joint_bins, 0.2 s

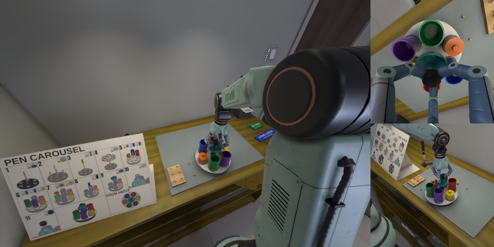R joints 19 9 110 3 54 -50, 399 -137 158, 0 0 -100, 87 49 0, 27, tips 0 -22 132, 18 9 132, -18 13 132. Torso joints 293. Base. Camera 51 178 649, 72 -30 -62, -38 -93 0

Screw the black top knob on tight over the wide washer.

127 127 129 128 126 135 21 128 128 128 128 128 128 128 128 128 128 128 128 128
